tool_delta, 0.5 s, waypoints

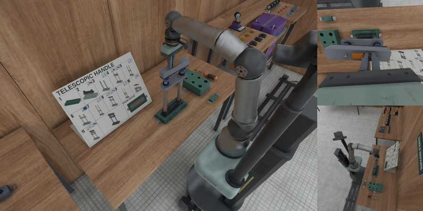R 63 569 794, -1 100 0, -66 0 -76, 7. Base. Camera 1633, 0 74 67, 100 0 0

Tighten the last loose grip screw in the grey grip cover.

R500500500500501493493 B500500500
